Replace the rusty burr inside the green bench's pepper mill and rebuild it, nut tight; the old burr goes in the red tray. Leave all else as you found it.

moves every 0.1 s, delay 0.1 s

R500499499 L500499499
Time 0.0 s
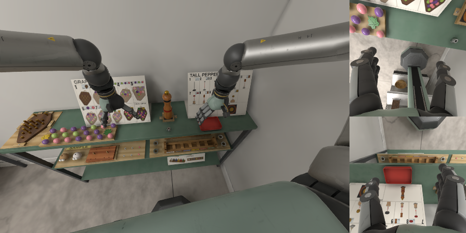C550 R549610344500600500402500479126t500425645i523574647m500574647r477574647e606509304 L437605335500600499598500520126t500576645i523426647m500426647r477426647e396507278

Ri500503499r500503499
Ri500511495r500511495
Ri500517491r500517491
Ri500521487r500521487
Ri500517489r500517489
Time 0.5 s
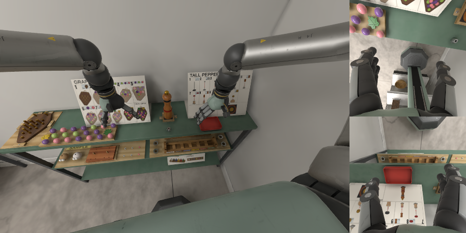C550 R550610344500600500402500479126t500425645i523586641m500574647r477586641e606509304 L437605335500600499598500520126t500576645i523426647m500426647r477426647e396507278

Ri500511492r500511492
Ri500507494r500507494
Ri500504496r500504496
hold
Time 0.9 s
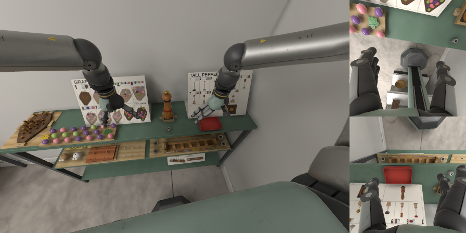C550 R550610344500600500402500479126t500424645i523600631m500574647r477600631e606509304 L437605335500600499598500520126t500576645i523426647m500426647r477426647e396507278

R500494495t500504500m500496500 L501500499499498500500t500496500i500504500m500504500r500504500
R501486490t500507500m500493500 L504501499498495499500t500492500i500508500m500508500r500508500
R503474483t500510500m500490500 L509503500497490499500t500490500i500510500m500510500r500510500
R504463475t500511500m500490500 L513504501496486499500t500489500i500510500m500510500r500510500
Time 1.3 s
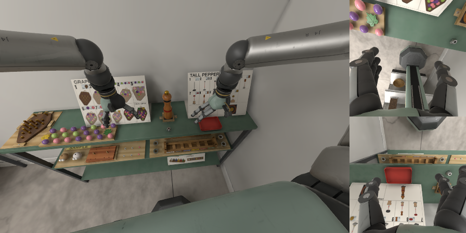C550 R550607341500600500402500479121t500429645i523602629m500568647r477602629e607508302 L438606335501600497597500525121t500570645i523432647m500432647r477432647e396507279

R505456471t500509500m500490500e511480473 L516505501494484498500t500491500i500510500m500510500r500510500
R506455469t500508499m500490499e508475469 L516505502494483497500t500492500i500511500m500511500r500511500
R505453469t500506499m500489499e505471464 L516505502494482496500t500494500i500510500m500510500r500510500
R505454470t500506500m500489500e502470462 L515505502495482496500t500494500i500504500m500504500r500504500
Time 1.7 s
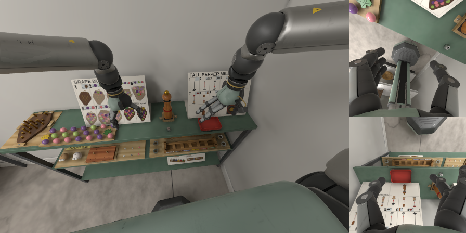C550 R552588329499600501402500479097t500440645i523602629m500555647r477602629e613500291 L445608336506599489588500548097t500560646i523445647m500445647r477445647e400511284

R504461474t500507500m500489500e500476466 L515506502495482496500t500494500i500504500m500504500r500504500
R502471480t500508500m500489500e500485477 L515506502495482496500t500501500i500502500m500502500r500502500
R501484489t500509500m500489500 L515506502495482495500t500489501i500509500m500509500r500509500
R500493496t500509500m500488500 L516506503495482495500t500500499i500501500m500501500r500501500
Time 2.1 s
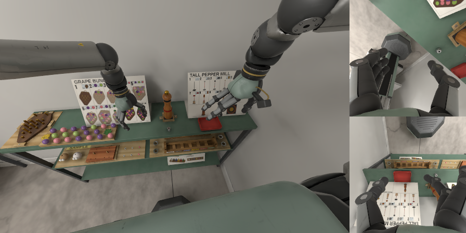C550 R554573320499600501402500479077t500447645i523602629m500542646r477602629e615491276 L452611338515598484571500570089t500556646i523449647m500449647r477449647e402516288

Rt500509500m500488500 L515505503496483494500t500497499
Rt500509500m500495500 L515505502497483494500t500500499
Rt500509500m500495500 L515505500497482494500
Rt500509500m500497500 L516505500497482494500
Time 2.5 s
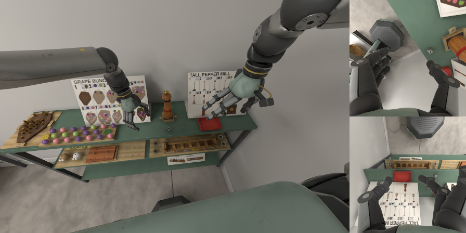C550 R554573320500600500402500479057t500457645i523602629m500531647r477602629e615490275 L459614339527595484551500586084t500553645i523451647m500451647r477451647e400523289

R500499498t500510500m500497500 L515505501498482493500
Rt500507500m500499500 L515505501498483493500
Rt500508498i500499501m500486497r500499501 L515506501498483493500
Rt500502499i500501500m500499500r500501500 L515506501499482493500
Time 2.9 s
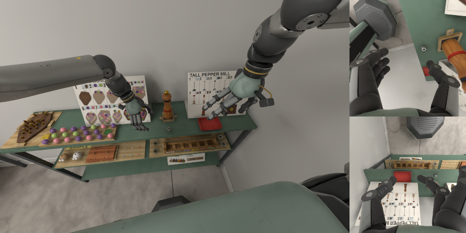C550 R554573320500600500402500479045t500466645i523602629m500529646r477602629e615490275 L466616340540591489526500597084t500552645i523450647m500450647r477450647e395531289

Rt500503500 L515506500499482493500
L515505500500483493500
Ri500499501r500499501 L516505500500483493500
L516505501500482493500
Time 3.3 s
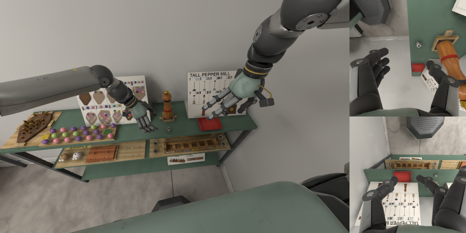C550 R554573320500600500402500479040t500469645i523603628m500527646r477603628e615490275 L474619341550587500499500600084t500552645i523450647m500450647r477450647e389540286

Rt500501500 L516505501501482493500e492516493
L516506500502482493500
L516505500502483493500
L516505500502483493500
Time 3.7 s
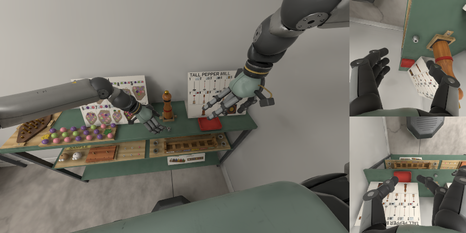C550 R554573320500600500402500479040t500470645i523603629m500527646r477603629e615490275 L481621342556581516473500596084t500552645i523450647m500450647r477450647e385547283

L516506500503482493500
L516506500504482494500
L517505500504482494500
L517505500504482494500
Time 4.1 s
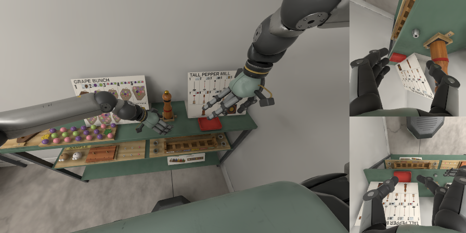C550 R554572320500600500402500479040t500470645i523603629m500527646r477603629e615490275 L488623344557575535448500586084t500552645i523450647m500450647r477450647e383555281

L517506500504483494500
L517506500505483495500
L517505500505482495500e514516508
L517506500505482495500
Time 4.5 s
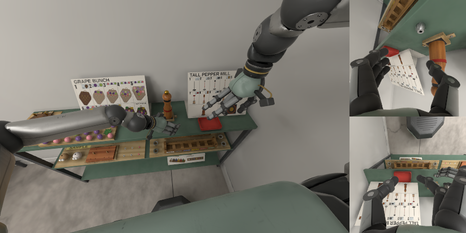C550 R554573320500600500402500479040t500470645i523603629m500527646r477603629e615490275 L495626345551568553427500569084t500552645i523450647m500450647r477450647e386563282

L517506500506483496500
L518506500506482496500
L517505501507482497500
L517505501507483497500
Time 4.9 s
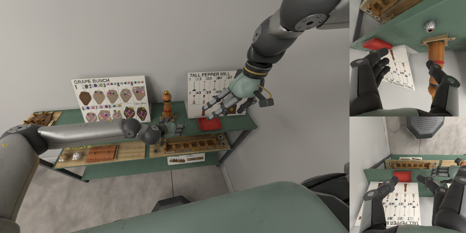C550 R554573320500600500402500479040t500470645i523603629m500527646r477603629e615490275 L503629346538560571412501547084t500552645i523450647m500450647r477450647e395572287

L514505500505485498500
L510503499504489499500
L505501499503494499500
hold
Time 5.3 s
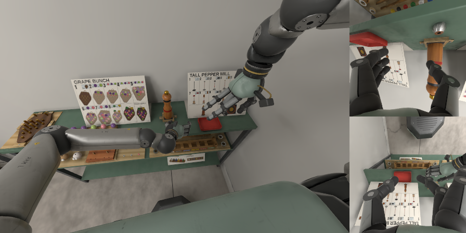C550 R554573320500600500402500479040t500470645i523603629m500527646r477603629e615490275 L508631346525554581404500529084t500552645i523450647m500450647r477450647e406580291

L499499500501499500500
hold
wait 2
L500499498
R499498497 L499498497
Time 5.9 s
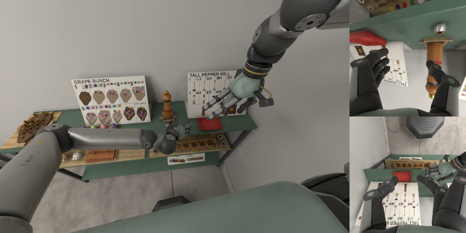C550 R554573320500600500402500479040t500470645i523603629m500527646r477603629e615490275 L508631347524553582404500528084t500552645i523450647m500450647r477450647e408579292

hold
hold
hold
R499499499
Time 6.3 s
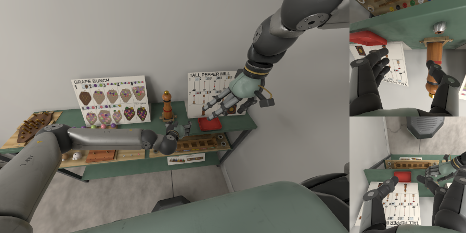C550 R554573319500600500402500479040t500470645i523603629m500527646r477603629e615490275 L508631346524553581404500528084t500552645i523450647m500450647r477450647e407579292

B504504502
B512514507
B523525512
B530532515
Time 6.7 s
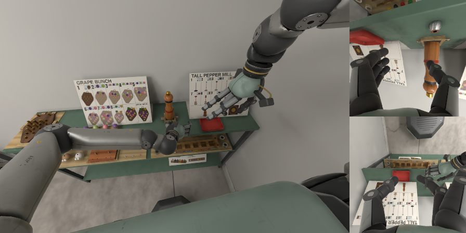C549 R553573320499600500402499479040t500470645i523603629m500527646r477603629e614490275 L507631347523553582404499528084t500552645i523450647m500450647r477450647e407579293

B530533516
B523526512
L504498496 B512514506
hold
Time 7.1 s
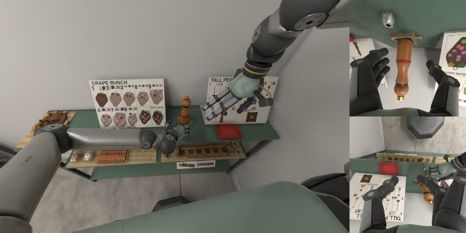C550 R555573319501600499402501479040t500470645i523603629m500527646r477603629e619490272 L509631346524553581404501528084t500552645i523450647m500450647r477450647e412578289

hold
hold
hold
hold
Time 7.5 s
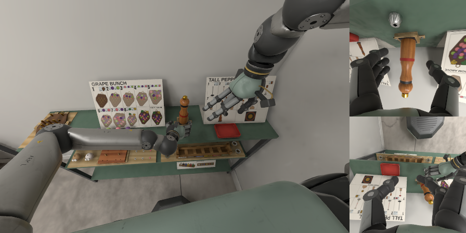C550 R554573319499600500402499479040t500470645i523603629m500527646r477603629e614490276 L508631347524553582404499528084t500552645i523450647m500450647r477450647e406579293

hold
hold
hold
hold
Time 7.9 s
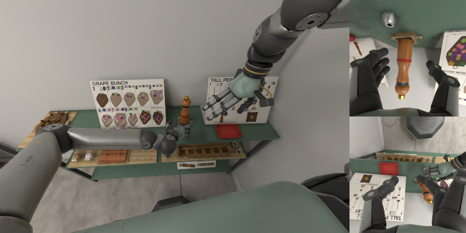C550 R554573319500600500402500479040t500470645i523603629m500527646r477603629e616490275 L508631346524553581404500528084t500552645i523450647m500450647r477450647e408579292

hold
hold
R499499500500501500500
R502498500500503501500
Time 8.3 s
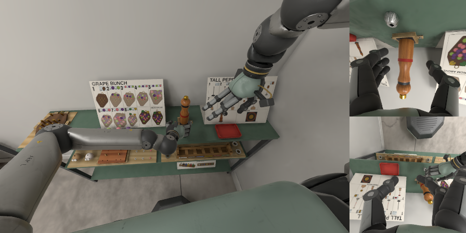C550 R554573319500600500402500479040t500470645i523603629m500527646r477603629e615490275 L508631346524553581404500528084t500552645i523450647m500450647r477450647e407579292

R504497500501504502500
R506496501501506503500e506503494
R508496502501508503500e507503492
R509496503500509504500e509505492
